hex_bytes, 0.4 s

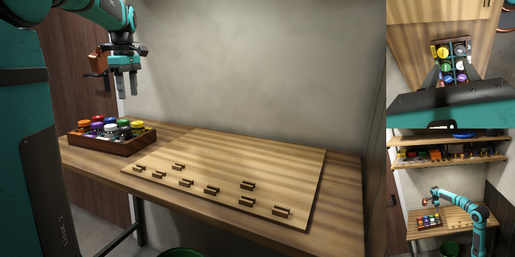R -216 142 811, 0 100 0, -36 0 -93, 55. Camera 331, -1 31 95, 100 2 0

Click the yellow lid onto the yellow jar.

7E19286D18008008007F1
